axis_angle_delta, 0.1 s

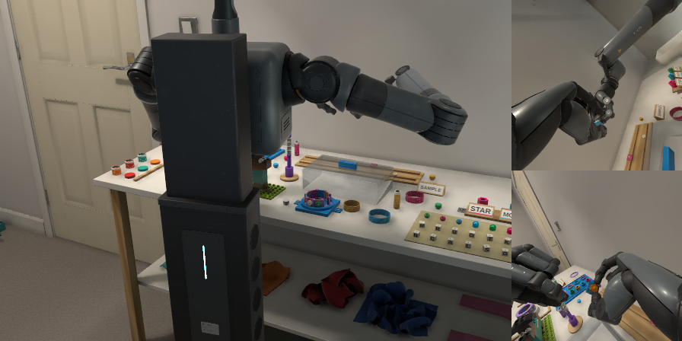R 496 -236 234, -17 83 -53, 95 28 14, 7, tips 17 29 107, 25 60 109, 6 44 65, -13 42 59. L 443 -203 266, 39 -49 -78, -30 73 -61, 10, tips 17 -28 124, 25 -64 125, 6 -44 75, -13 -41 67. Base. Camera -1179 -463 725, 88 29 -38, 30 -95 -3

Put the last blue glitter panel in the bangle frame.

right position: 0.0 0.1 0.0; rotation: 0.83 -0.24 -0.51 0.6; gripper: 0.0; thumb: 0.1 0.3 -0.1; index: 0.0 -0.4 -0.2; middle: 0.0 0.0 0.0; ring: 0.0 0.0 0.0
left position: 2.4 -0.5 1.2; rotation: -0.38 -0.01 0.92 8.4; gripper: 1.0; thumb: 0.0 0.0 0.0; index: 0.0 0.0 0.0; middle: 0.0 0.0 0.0; ring: 0.0 0.0 0.0
base: 0.0 0.0 0.0
